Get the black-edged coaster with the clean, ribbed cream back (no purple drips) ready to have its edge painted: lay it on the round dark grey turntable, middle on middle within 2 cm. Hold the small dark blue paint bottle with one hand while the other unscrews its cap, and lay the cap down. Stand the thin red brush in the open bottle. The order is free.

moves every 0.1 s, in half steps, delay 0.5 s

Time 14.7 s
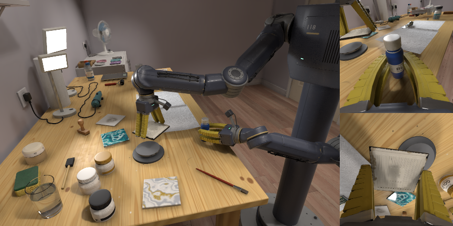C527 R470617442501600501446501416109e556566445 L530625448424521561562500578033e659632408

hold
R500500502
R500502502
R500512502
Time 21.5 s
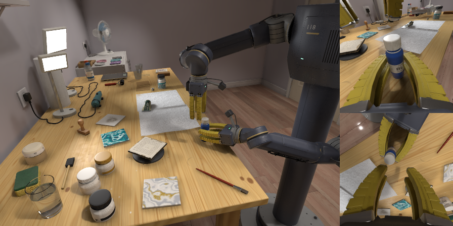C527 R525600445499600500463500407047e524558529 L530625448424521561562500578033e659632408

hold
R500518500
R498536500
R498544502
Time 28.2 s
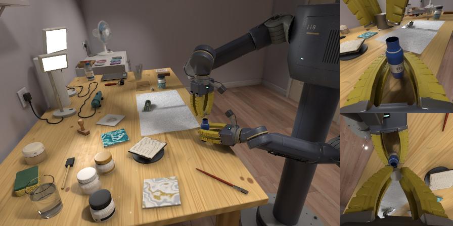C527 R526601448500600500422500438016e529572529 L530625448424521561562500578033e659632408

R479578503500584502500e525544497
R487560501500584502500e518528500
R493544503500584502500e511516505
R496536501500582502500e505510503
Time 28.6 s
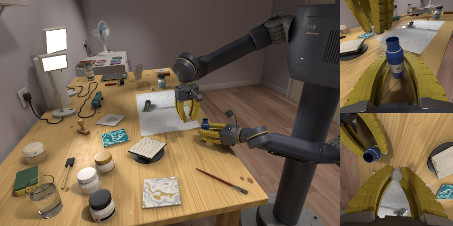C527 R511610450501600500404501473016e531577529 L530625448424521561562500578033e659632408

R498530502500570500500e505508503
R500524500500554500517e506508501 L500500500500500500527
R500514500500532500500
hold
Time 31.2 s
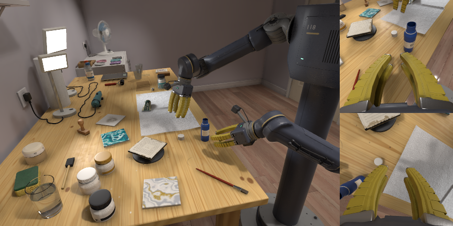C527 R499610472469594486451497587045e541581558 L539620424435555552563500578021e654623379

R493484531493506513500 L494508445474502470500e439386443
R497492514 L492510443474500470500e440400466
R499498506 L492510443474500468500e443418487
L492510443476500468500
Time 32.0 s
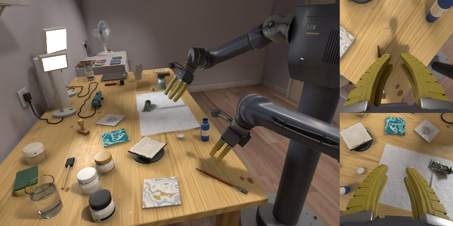C527 R493597493440577478466500594045e555575585 L536621400468591526564501577021e629582345

L495504474487500487500
L499502487494500492500
hold
hold
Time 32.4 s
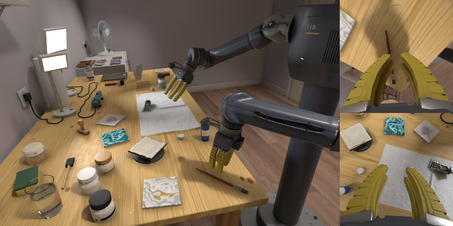C527 R493597493440577478466500594045e555575585 L534624389489599510564500577021e618568345

L502518500
R500500500 L502536500
L502542500
L500536500
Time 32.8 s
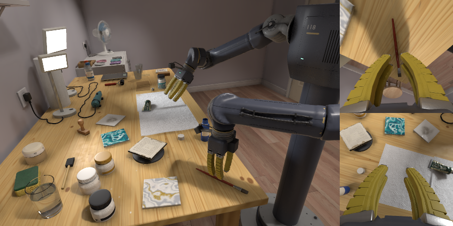C527 R493597493440577478466500594045e555575585 L533625383500600500564500577021e612560348

L500532498
L500526500
L500516500
L502512500500498500500
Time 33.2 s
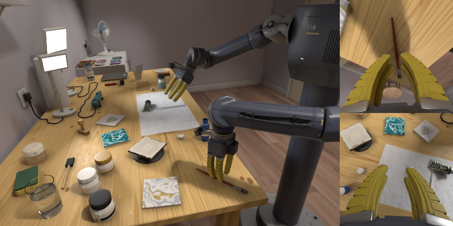C527 R493597493440577478466500594045e555575585 L534628383500600500564500577021e612562349

L502512500500498500490
L502512500500498500490
L502512500500500500490
hold
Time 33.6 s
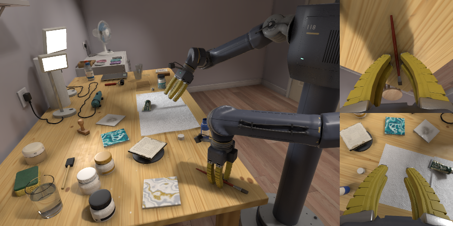C527 R493597493440577478466500594045e555575585 L534634383500600500564500577021e613565350

hold
L500512500500500500491
L500512500500498500493
L500510500500498500496
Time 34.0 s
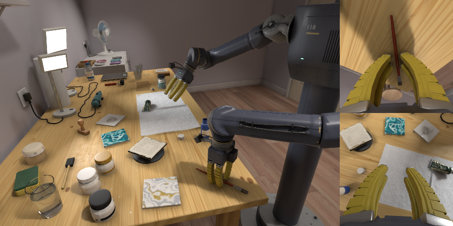C527 R493597493440577478466500594045e555575585 L534634383500600500564500577021e613565350

L500508500500500500500
hold
L500508500500500500497
hold
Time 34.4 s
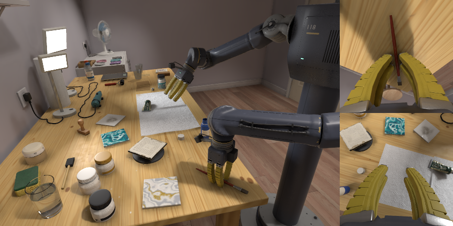C527 R493597493440577478466500594045e555575585 L534634383500600500564500577011e613565350

hold
L500500500
L500490500
L500478500
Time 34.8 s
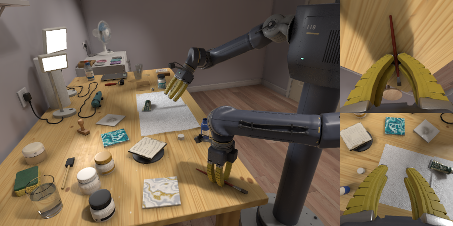C527 R493597493440577478466500594045e555575585 L534635383500600500564500577007e613565350

L500466500
L500466500
L500472500
L500484500
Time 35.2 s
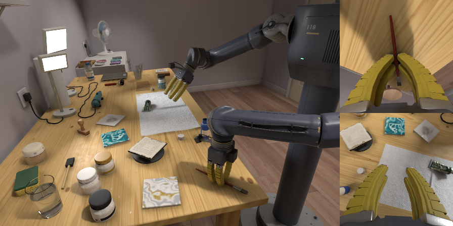C527 R493597493440577478466500594045e555575585 L534634383500600500564500577005e612565350

L500494500
hold
hold
L490500498500496500500e498508508
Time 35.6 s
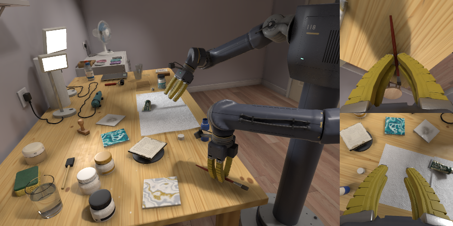C527 R493597493440577478466500594045e555575585 L534629383500600500564500577005e612562348

L480502496502490502500
L468504495502482502500
L461506491502476502500
L449506491501470504500
L445508488501468504500
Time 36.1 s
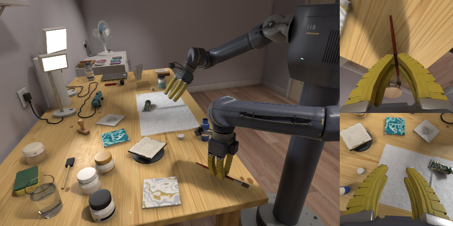C527 R493597493440577478466500594045e555575585 L534627383500600500564500577005e612560348

L443508489501466504500e466488542
L445506490501468504500
L455506490501474504500
L465508492501480504500
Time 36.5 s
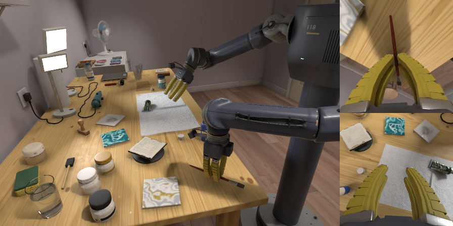C527 R493597493440577478466500594045e555575585 L528627382499600501554500584005e609562352

L477510495499488504500
L486512499500492502500
L494514499
L498514498500498502508
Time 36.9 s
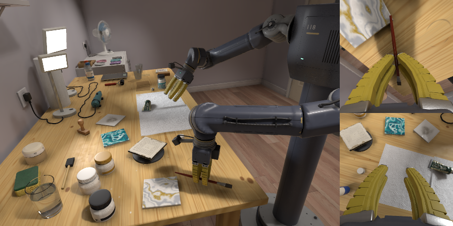C527 R493597493440577478466500594045e555575585 L517629379496600502533500594005e603560361

L500510500
hold
hold
hold
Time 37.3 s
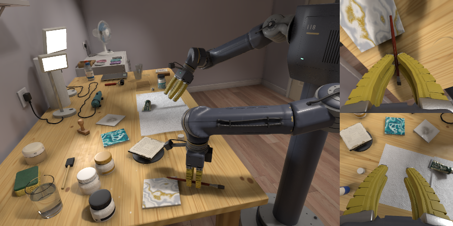C527 R493597493440577478466500594045e555575585 L511631378494600502523500597005e599561367

hold
hold
hold
L500502500499500496500
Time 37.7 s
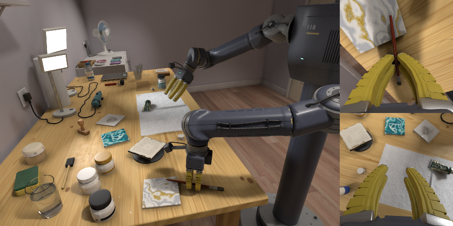C527 R493597493440577478466500594045e555575585 L511633378494600502522500597005e599562367

L500506500
L500504502499500496500
hold
hold
hold
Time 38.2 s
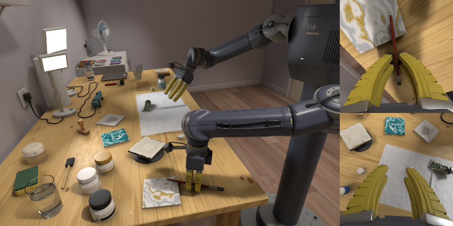C527 R493597493440577478466500594045e555575585 L511633378494600502523500597015e599562367

L500500500500500500485
hold
hold
hold
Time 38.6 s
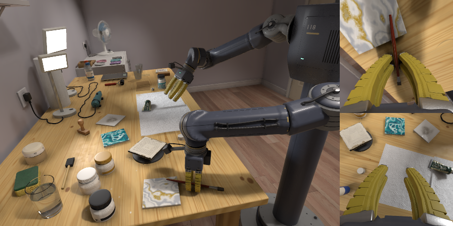C527 R493597493440577478466500594045e555575585 L511634378497600501523500597015e598561370

hold
hold
hold
hold
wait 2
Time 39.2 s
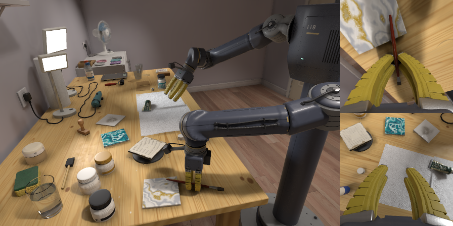C527 R493597493440577478466500594045e555575585 L511634378497600501523500597008e598561370

L500488500
L500474500
L498462498
L500462498
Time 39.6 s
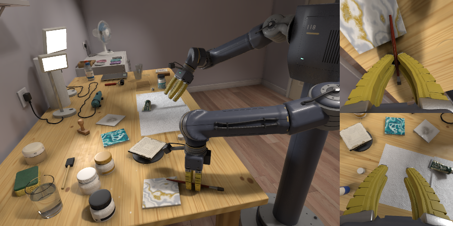C527 R493597493440577478466500594045e555575585 L511634378497600501523500597005e598561370

L500476500
hold
hold
L502486511506508501500
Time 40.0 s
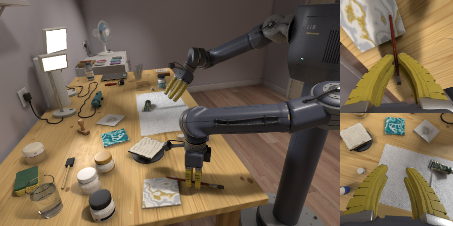C527 R493597493440577478466500594045e555575585 L511630378496600501523500597005e598560369

L507472524514514503500
L511454541523522507500
L515444553531526509500
L517434559536528512500
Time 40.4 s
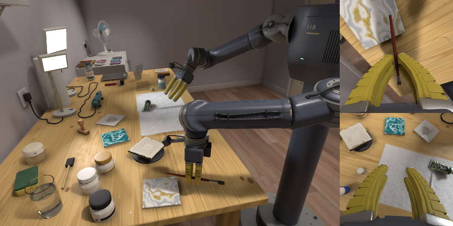C527 R493597493440577478466500594045e555575585 L511626378497600501523500597005e598557367

L519432562538528515500
L519432564539526517500e527522471
L518432566539526517500e525528481
L518432566539526519500
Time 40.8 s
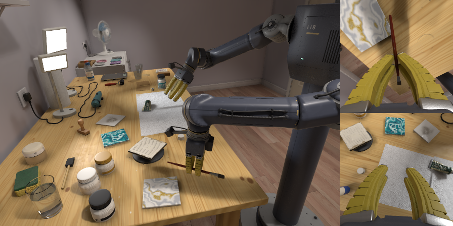C527 R493597493440577478466500594045e555575585 L513619384494599512534490594005e600556363

L519430564536526520500
L519436564536524522500
L519440564536524524500
L519450562537522527500
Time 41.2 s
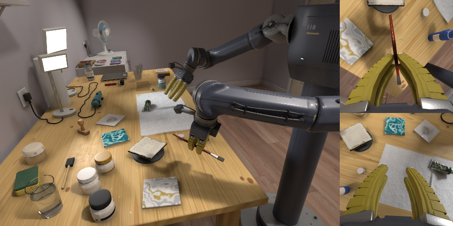C527 R493597493440577478466500594045e555575585 L516605397488591539553473580005e606558354

L519458562537520527500
L519468564537518529500
L519474564534516530500e519574533
L519480564534514530500
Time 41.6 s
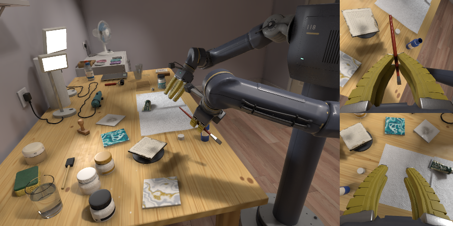C527 R493597493440577478466500594045e555575585 L520591411484576562571465561005e610564352

L519486564536514531500
L517492563536512533500
L517496561533510534500
L517498559531508534500
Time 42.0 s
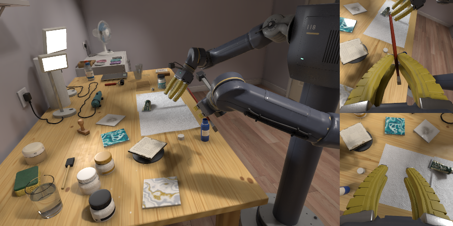C527 R493597493440577478466500594045e555575585 L524583423481555581585468541005e614574354

L516500555529506533500
L513500542523504528500
L508500528516502520500
L503500513508500512500
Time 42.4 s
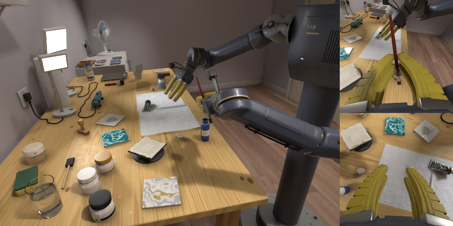C527 R493597493440577478466500594045e555575585 L527580436479529594594481527005e619589363

hold
hold
hold
L502512500
